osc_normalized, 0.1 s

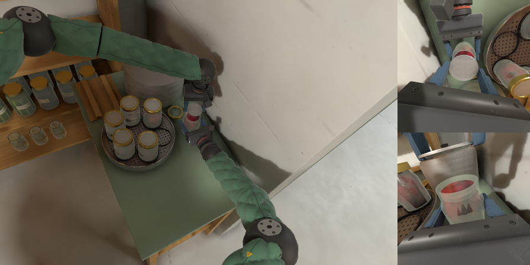R 961 121 881, 43 89 -16, 90 -43 1, 77. L 959 113 984, 0 0 -100, -69 72 0, 64. Base. Camera 374 -191 1811, 51 22 -83, 61 -78 16

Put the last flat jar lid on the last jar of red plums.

[0.000, 0.000, 0.000, 0.000, 0.000, 0.000, -0.22, -0.002, -0.002, -0.031, 0.000, 0.000, 0.000, 0.01, 0.000, 0.000, 0.000]
